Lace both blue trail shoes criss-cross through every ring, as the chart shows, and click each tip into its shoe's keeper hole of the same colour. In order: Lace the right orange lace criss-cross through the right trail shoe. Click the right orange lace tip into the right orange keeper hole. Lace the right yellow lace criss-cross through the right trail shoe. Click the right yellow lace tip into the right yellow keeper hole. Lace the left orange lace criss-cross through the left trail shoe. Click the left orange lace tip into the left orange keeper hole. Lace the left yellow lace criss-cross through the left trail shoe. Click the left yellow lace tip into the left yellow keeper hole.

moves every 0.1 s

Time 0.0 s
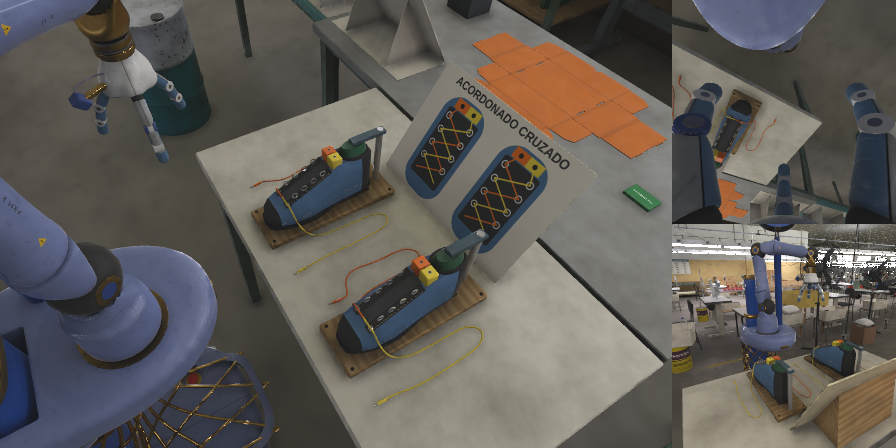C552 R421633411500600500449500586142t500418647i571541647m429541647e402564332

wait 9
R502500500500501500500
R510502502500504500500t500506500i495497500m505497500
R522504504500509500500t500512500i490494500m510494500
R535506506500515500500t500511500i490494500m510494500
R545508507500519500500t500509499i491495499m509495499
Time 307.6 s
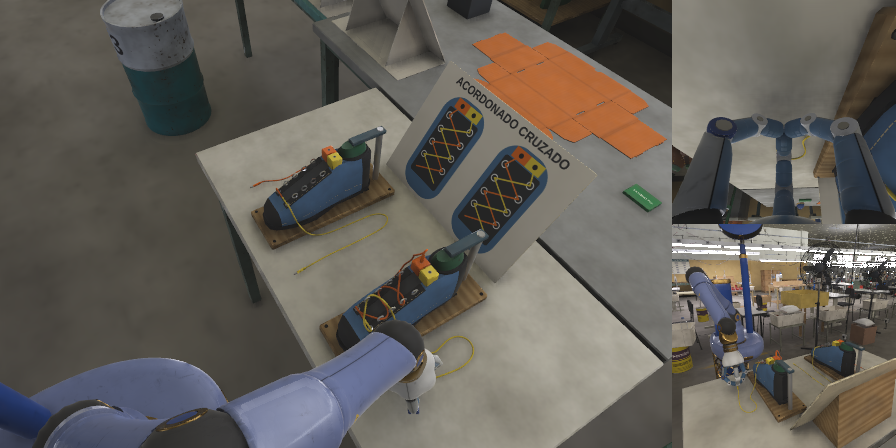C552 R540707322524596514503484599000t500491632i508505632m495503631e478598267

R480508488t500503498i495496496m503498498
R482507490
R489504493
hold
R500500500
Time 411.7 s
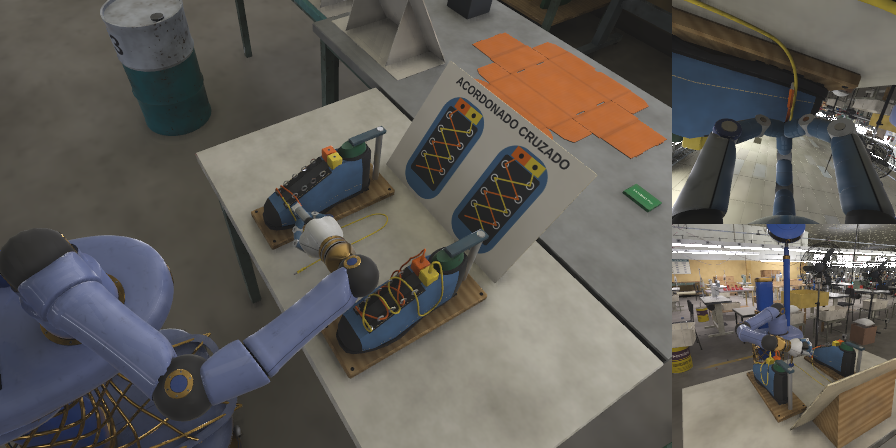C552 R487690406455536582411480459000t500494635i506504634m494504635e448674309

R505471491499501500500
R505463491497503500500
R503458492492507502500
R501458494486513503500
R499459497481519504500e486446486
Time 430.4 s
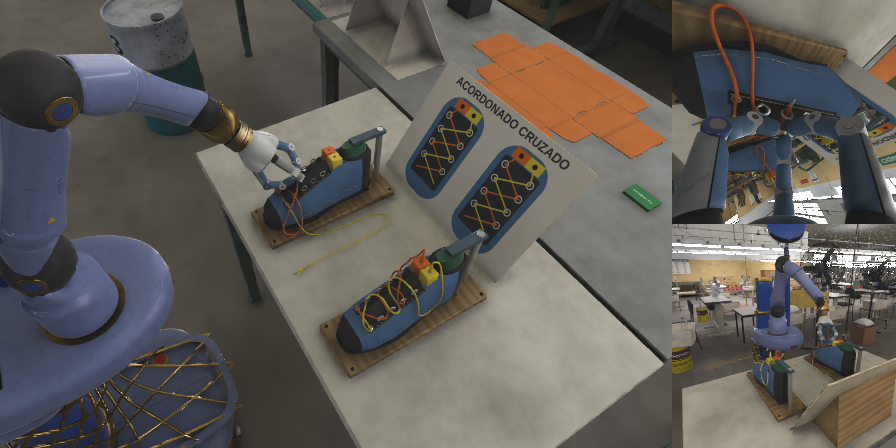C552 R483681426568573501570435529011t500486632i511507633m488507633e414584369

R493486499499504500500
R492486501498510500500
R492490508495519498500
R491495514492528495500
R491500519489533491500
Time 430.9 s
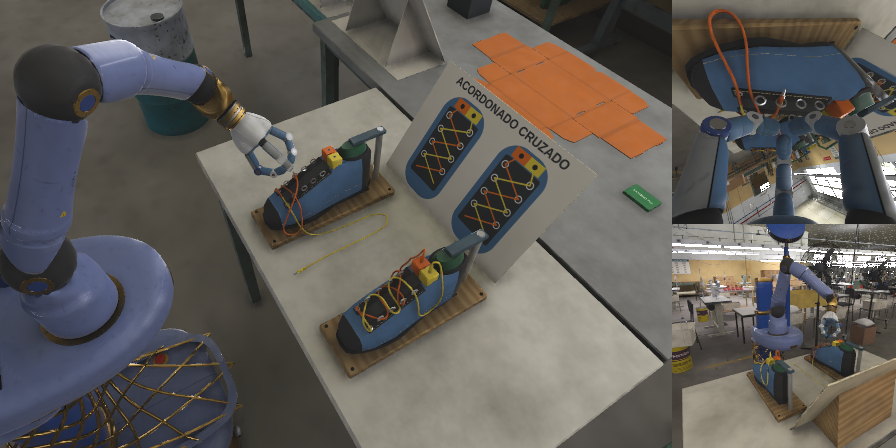C552 R479676429567570474574433511012t500486632i512507633m488507633e417587376

R491502520487534487500
R492505519483532483500
R493507518481527481500
R494507515483520483500e497551559
R496505510487514487500e491539544
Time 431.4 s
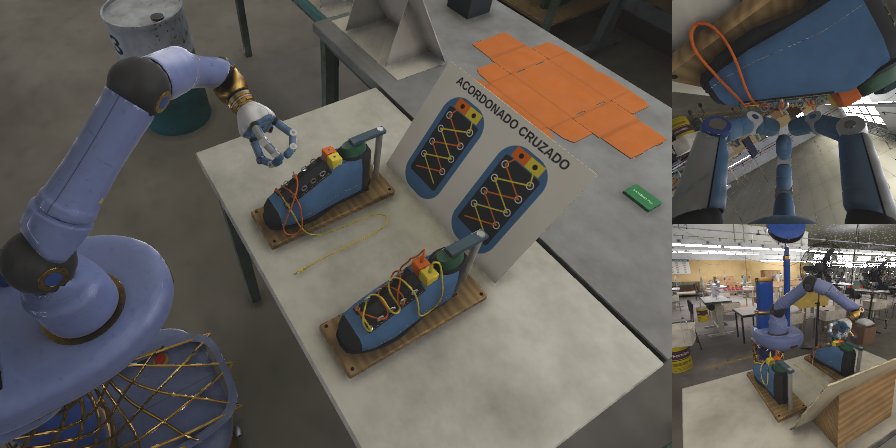C552 R475678436558539428556417500012t500486632i512507633m488507633e425611409

R498502505492507492500e492522525
hold
hold
R500500500
R501501500
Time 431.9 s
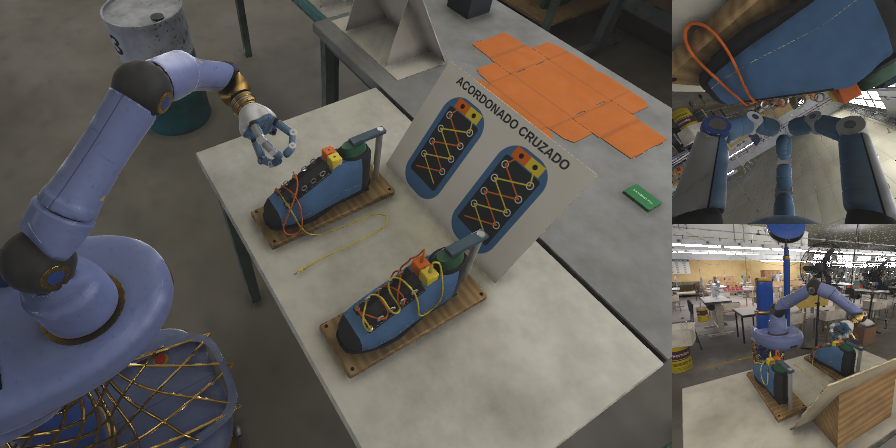C552 R475678437557533425552415502012t500486632i512507633m488507633e423617416

R506507496e499502502
R512513491500500499500e498502503
R513514490e497502504
R511511491e496500503
R508507491
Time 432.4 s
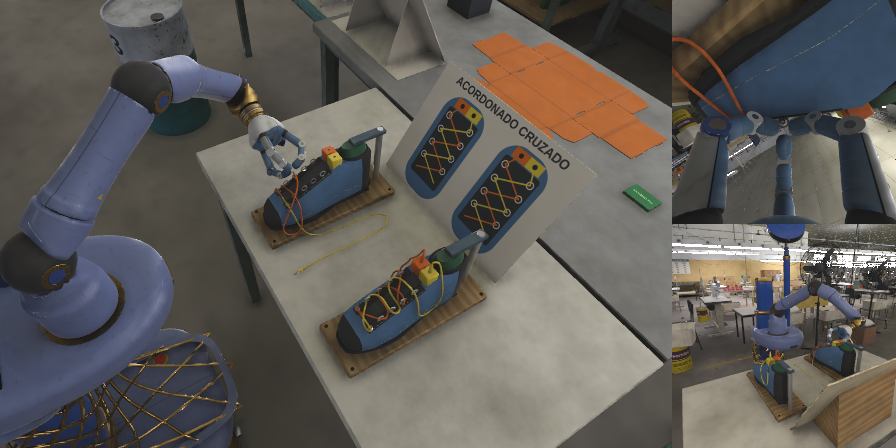C552 R480684433557532424551414502012t500486632i512507633m488507633e422618417

R505504492
R503501495
hold
hold
Rt500502500i498499500m503499500
Rt500505500i496498500m504498500
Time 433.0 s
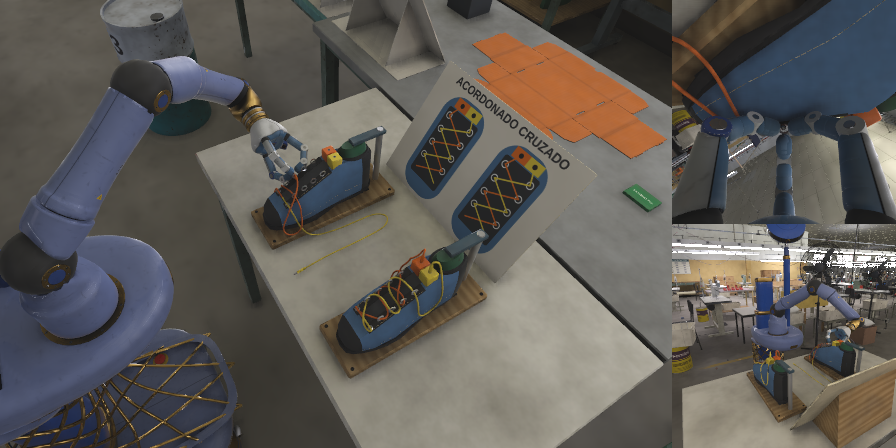C552 R481685431557532425551414502009t500487632i512506633m489506633e422617416

Ri496498500m504497500
Rt500504501i496498500m504497500
Rt500499501i500499500m505497500
Rt500500499i498499498m501500498
Rt500503497i496497496m503499496
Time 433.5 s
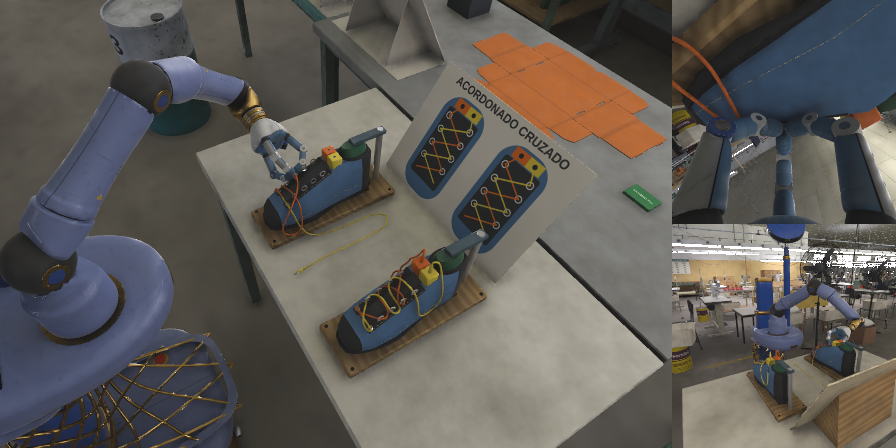C552 R481685431557532425551414502002t500490633i509505633m494503632e422617416

Rt500506496i493496495m505497495
Rm506497496
hold
Ri494495496
Rm505497496
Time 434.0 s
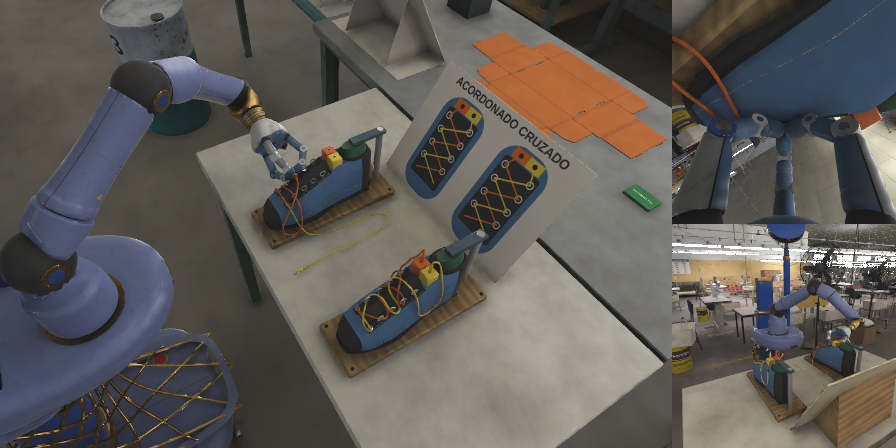C552 R481685431557532425551414502000t500491632i508505632m495503631e422617416

hold
R500500501
R498500505
R495499511
R491493515
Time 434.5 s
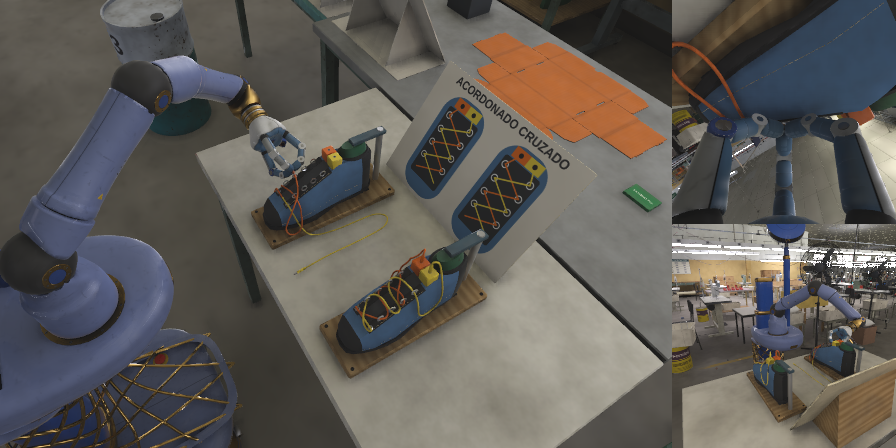C552 R480684434557532425551414502000t500491632i508505632m495503631e422618417

R487486517e487499508
R483477519500499501500e481494508
R480471521500498502500t500503498i496496497m503498498e476490507
R482462518500496507500e477481499
R485456514500492513500
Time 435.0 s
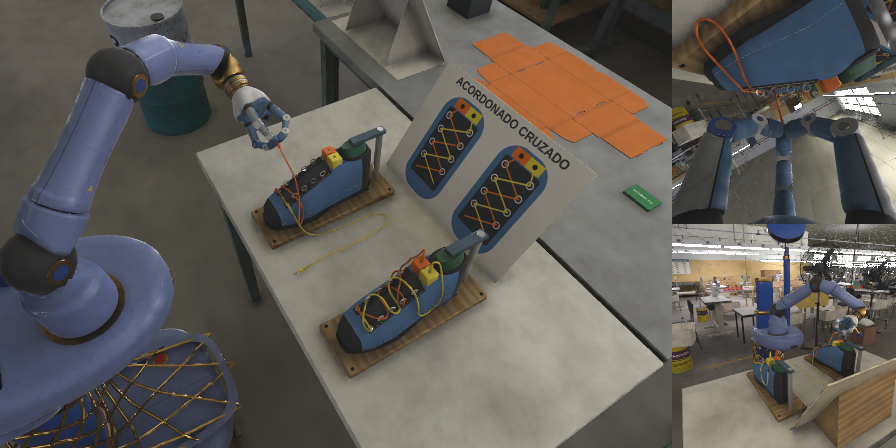C552 R471670444558537427557418505000t500491632i508505633m495503631e412614420

R487447508500486520500
R488440505500480524500t500504497i495496496m504498497
R489435504500476525500t500505496m505497496
R490435504500474524500i494495495
R490435504499472521500
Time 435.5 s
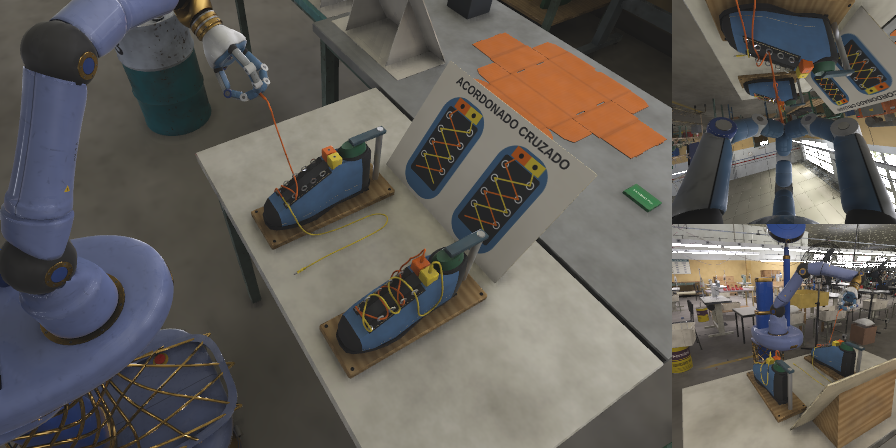C552 R465638448562562452578447533000t500491632i508505632m495503631e405593402

R490435503499471519500
R490435503499469516500
R490436503499468514500
R490436503499467511500
R490437504499466508500
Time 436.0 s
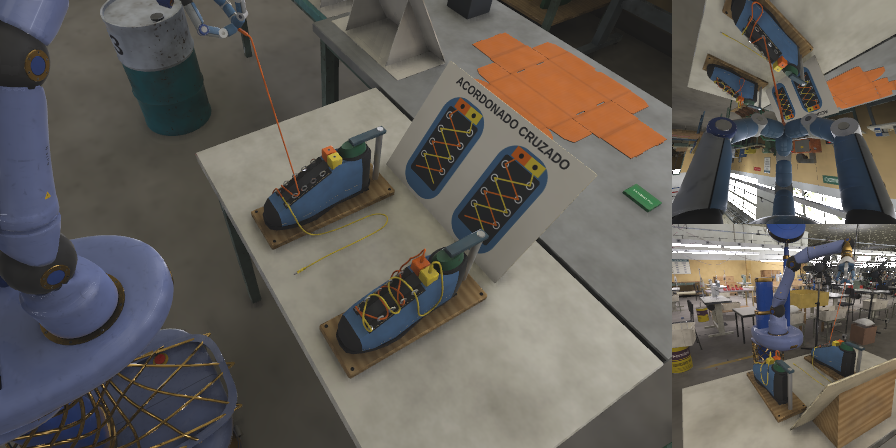C552 R460605451562578488557466575000t500491632i508505632m495503631e398583386

R491441504499468504500
R492448503500471502500
R494460502500478501500
R496474501500485500500
R498487502500492499500
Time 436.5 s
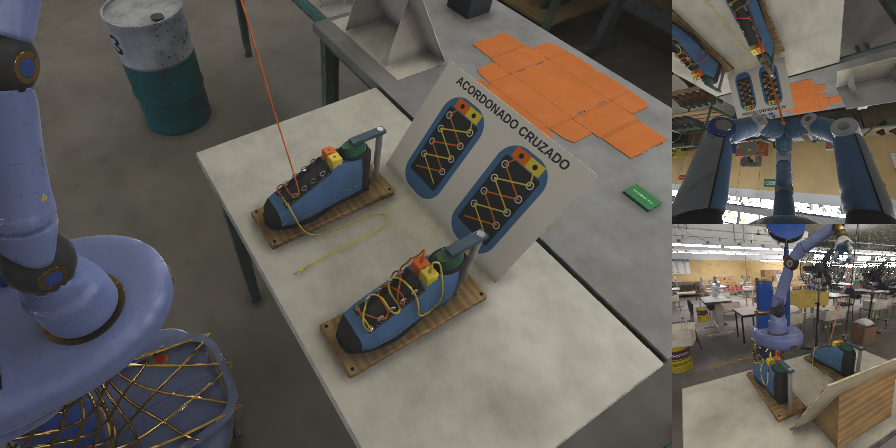C552 R456584453559580513524468592000t500491632i508505632m495503631e397581382

Rt500504497i496495496m504498497
Rt500503498i497496497m503499498
Rt500504498
hold
hold
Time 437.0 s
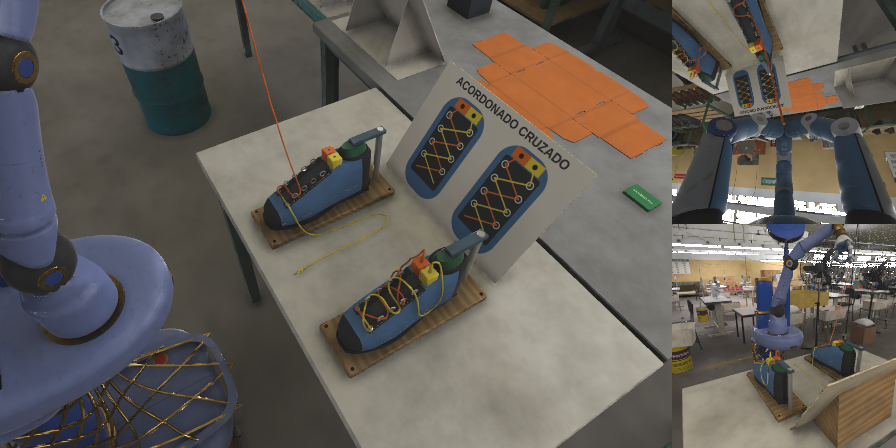C552 R456583453560579513523467592000t500491632i508505633m495503631e397581382

hold
hold
hold
R506512502499499502500
R514527504498497504500
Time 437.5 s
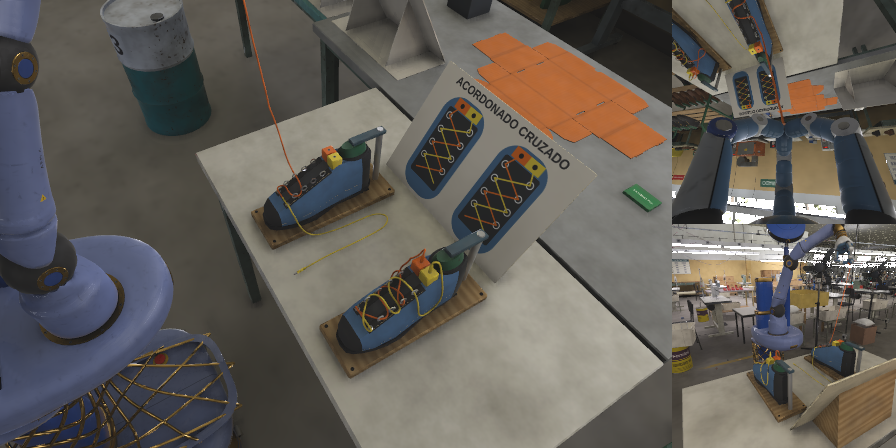C552 R458587453558580513522469592000t500491632i508505633m495503631e397581382

R523543506497495505500
R527554507497494507500t500504497i496495497m504498497
R530560508497494508500t500505497i495495496e518504497
R531562509497494508500t500505496m505497496e523507501
R532563509497493508500
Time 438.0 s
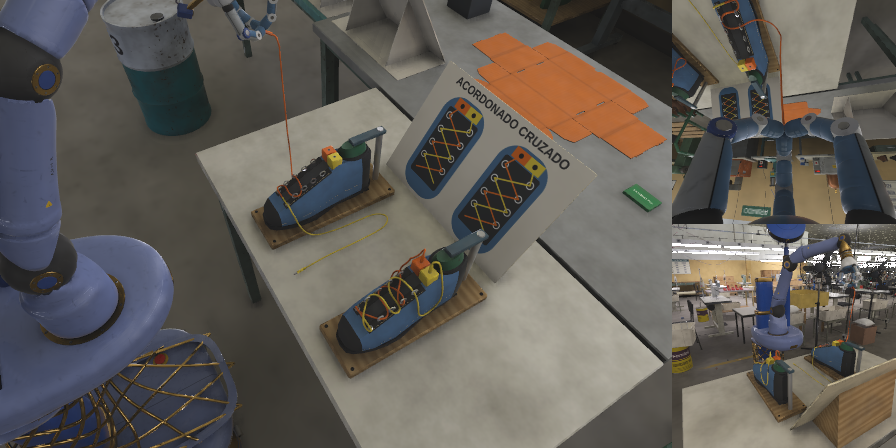C552 R472616458546588513516477596000t500491632i508505633m495503631e404582380

R531563509497492508500
R531564509497492508500
R531563509498493507500
R531564509498493507500
R529564508498493507500
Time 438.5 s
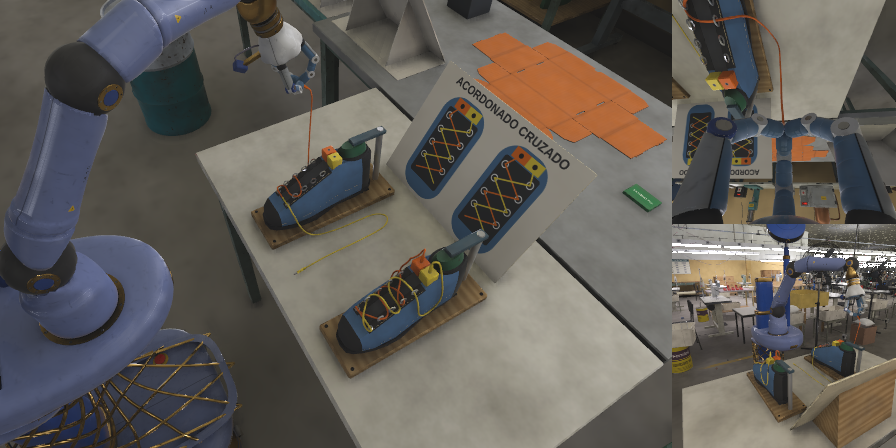C552 R488650462532594513506484599000t500491632i508505633m495503631e420591386

R520565505499493507500
R508565501499494506500
R493561495499496504500
R479556491
R469550487501499500500e494491490
